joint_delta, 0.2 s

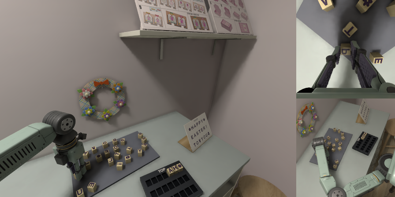R joints -60 100 81 111 77 95 -9, 677 22 45, 0 0 -100, -70 -72 0, 23. Torso joints 618. Base. Camera 235 -48 532, 78 -48 -41, -52 -85 0

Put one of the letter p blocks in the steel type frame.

R504517474499476514503477 B500500500
